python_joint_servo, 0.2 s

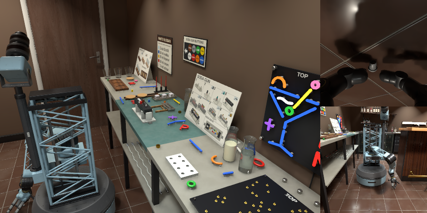R joints -25 91 31 121 -157 56 41, 291 426 29, 24 31 -92, -77 63 1, 20, tips 0 -22 158, 30 125 157, 0 20 160, -30 124 157. Torso joints 43. Base. Camera -1593 -39 1554, 85 -37 -37, -40 -92 0
arm.servo_j([-0.443, 1.586, 0.543, 2.110, -2.738, 0.976, 0.724])
arm.gripper.move(0.020)
arm.move_thumb(0.000, -0.022, 0.158)
arm.move_index(0.030, 0.125, 0.157)
arm.move_middle(0.000, 0.020, 0.160)
arm.move_ring(-0.030, 0.124, 0.157)
torso.move(0.043)
base.move(0.000, 0.000, 0.000)

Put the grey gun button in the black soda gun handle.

arm.servo_j([-0.443, 1.597, 0.539, 2.098, -2.744, 0.974, 0.724])
arm.gripper.move(0.019)
